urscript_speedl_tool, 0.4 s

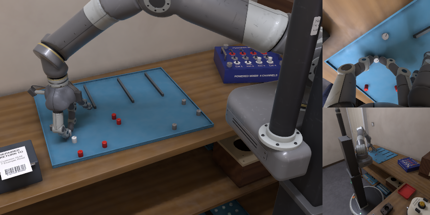R -299 717 971, 1 100 5, 19 -5 98, 13, tips 0 -19 176, 30 124 157, 0 18 178, -30 121 161. Base. Camera 1549, 0 55 84, 100 0 0

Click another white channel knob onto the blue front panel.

speedl(in_tool([0.000, 0.000, 0.000, 0.00, 0.00, 0.00]), a=5)
rq_move(255)
set_thumb([0.000, 0.020, -0.012])
set_index([0.000, -0.019, 0.016])
set_middle([0.000, -0.037, -0.018])
set_ring([0.000, -0.024, 0.021])
set_base([0.000, 0.000, 0.000])
